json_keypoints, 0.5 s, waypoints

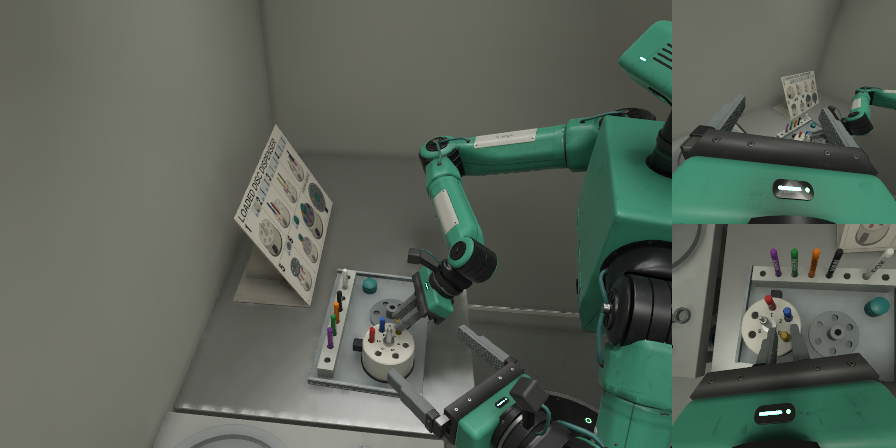R 455 115 908, 59 23 -78, 37 -93 0, 20. L 357 428 1217, 80 -59 -7, -60 -80 -3, 110. Base. Camera 330 859 1777, 26 -73 -63, -95 -31 -2
{"right": {"points": [384.9, 87.4, 1001.4, 447.9, 133.4, 908.0, 462.5, 96.6, 908.2]}, "left": {"points": [261.1, 498.6, 1225.4, 318.7, 375.3, 1215.0, 396.1, 479.7, 1218.8]}, "base": [0.0, 0.0, 0.000]}

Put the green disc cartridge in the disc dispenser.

{"right": {"points": [442.9, 87.5, 1046.9, 501.4, 141.6, 954.3, 521.8, 99.8, 954.4]}, "left": {"points": [261.0, 498.9, 1225.2, 318.6, 375.6, 1214.8, 396.0, 480.0, 1218.8]}, "base": [0.0, 0.1, 0.000]}
